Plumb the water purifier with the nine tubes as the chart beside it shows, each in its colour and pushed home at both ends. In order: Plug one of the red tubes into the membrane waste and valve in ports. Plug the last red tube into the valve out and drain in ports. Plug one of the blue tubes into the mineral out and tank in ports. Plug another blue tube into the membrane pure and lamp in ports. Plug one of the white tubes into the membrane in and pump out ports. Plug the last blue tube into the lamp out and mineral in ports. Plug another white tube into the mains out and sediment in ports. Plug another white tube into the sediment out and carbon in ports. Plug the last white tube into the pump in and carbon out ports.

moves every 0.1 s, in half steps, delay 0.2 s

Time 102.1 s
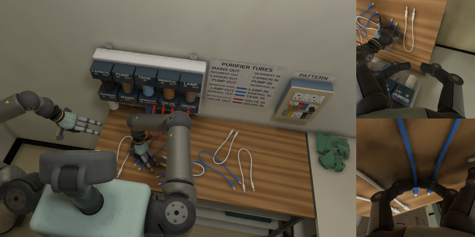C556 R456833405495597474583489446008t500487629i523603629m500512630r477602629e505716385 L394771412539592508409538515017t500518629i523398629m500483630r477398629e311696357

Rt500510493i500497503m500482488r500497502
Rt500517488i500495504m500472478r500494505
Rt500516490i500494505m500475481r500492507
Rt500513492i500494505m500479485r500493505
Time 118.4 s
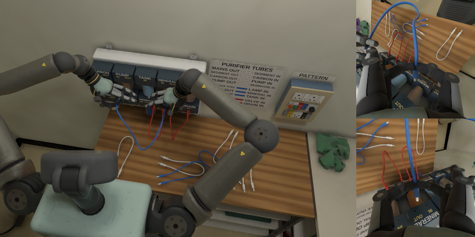C556 R492736419460590515411458516000t500490629i523578645m500508631r477577646e565671346 L442731422551585484414550491000t500511628i523414642m500494630r477423645e346668380

R510508549 L525478509528520504500
R506504538 L519484506522514503500
R501500525 L514488503516510503500
R499498512 L506492499508506502500
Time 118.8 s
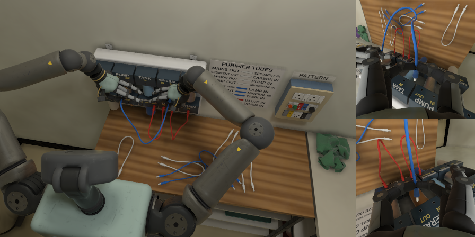C556 R495741430458590515412456519000t500490629i523578645m500508631r477577646e562674351 L447726425545589497412545516000t500511628i523414642m500494630r477423645e352660378

hold
hold
hold
hold
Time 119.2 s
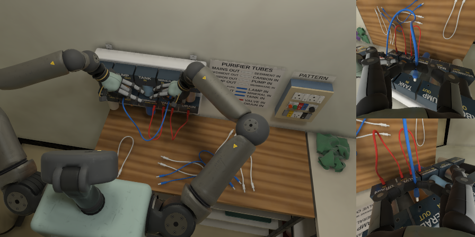C556 R495741434458590516412456519000t500490629i523578645m500508631r477577646e560674353 L449725426544590501413543523000t500511628i523414642m500494630r477423645e354658378

hold
hold
R498498500
R496498499 L496498497
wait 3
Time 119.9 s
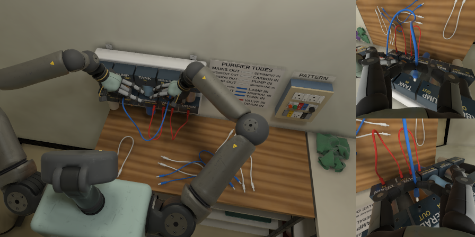C556 R495741434458590516412456519000t500490629i523578645m500508631r477577646e560674354 L449725426544590501413543523000t500511628i523414642m500494630r477423645e354658378

R502492511
R502486521
R500492520
R499498514
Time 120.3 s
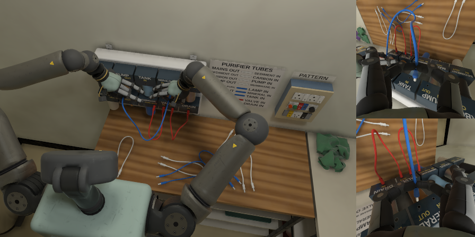C556 R495740435458590516412456519000t500490629i523578645m500508631r477577646e559674354 L449725426544590501413543523000t500511628i523414642m500494630r477423645e354658378

R502502511
R502500511502498498500
R505490507507488497500
R510480510511482496500
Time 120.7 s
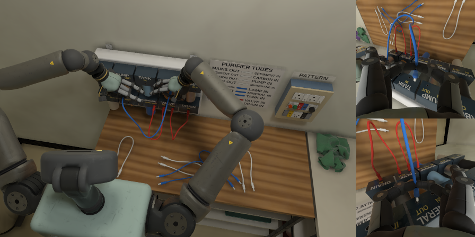C556 R495740439458590515412456519000t500490629i523578645m500508631r477577646e556674357 L449725426544590501413543523000t500511628i523414642m500494630r477423645e354658378

R511480515509486498500
R505486513
R503486515
R501488513
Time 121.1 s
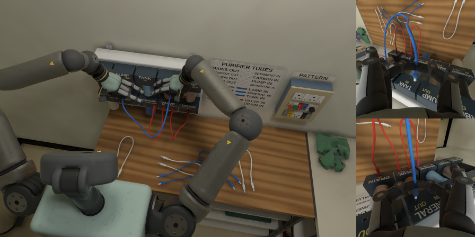C556 R497738440459590515410457509000t500490629i523578645m500508631r477577646e554672357 L449725426544590501413543523000t500511628i523414642m500494630r477423645e354658378

R503486513
hold
hold
hold
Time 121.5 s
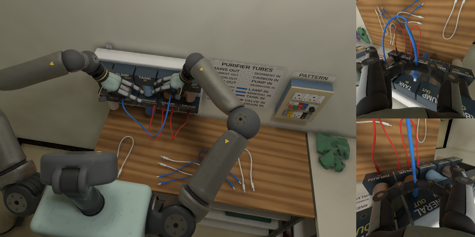C556 R497737441459590515410457509000t500490629i523578645m500507631r477577646e553672358 L449725425544590501413543523000t500511628i523414642m500494630r477423645e354658378

hold
R502490511
hold
R501490513
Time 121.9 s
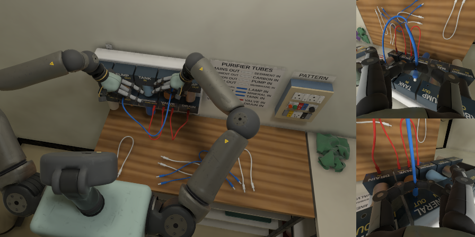C556 R497737441459590514410457509000t500490629i523578645m500507631r477577646e553672358 L449725426544590501413543523000t500511628i523414642m500494630r477423645e354658378

R505488517
R508486522
R509484524
R508486528t500521483m500469471
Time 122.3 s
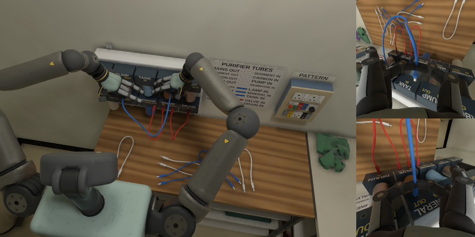C556 R497737441459590514410457509000t500490629i523578645m500507631r477577646e552672358 L449725425544590501413543523000t500511628i523414642m500494630r477423645e354658378

R506490532
R504494531
R502494529
R502498531
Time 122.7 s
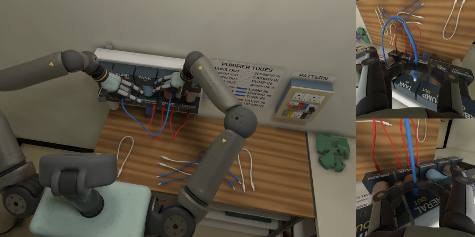C556 R497737442458590513410457509000t500490630i523578645m500507632r477577646e551672360 L449725425544590501413543523000t500511628i523414642m500494630r477423645e355658378

R504496531 L501504506500500500500
R502496527
R498498508e506492489
R495498493 L498502508
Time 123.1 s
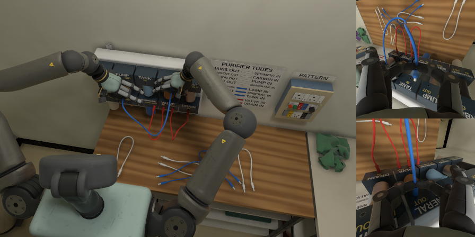C556 R497737442458590514410457509000t500490630i523578645m500507632r477577646e550672360 L449724424544590502413543523000t500511628i523414642m500494630r477423645e355658378

R496498489
hold
hold
hold
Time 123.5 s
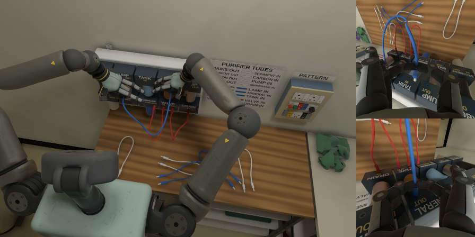C556 R497738442459590516410457508000t500490629i523578645m500507632r477577646e553671357 L449725427544590501412543523000t500511628i523414642m500494630r477423645e355659378

hold
hold
R496496491
hold
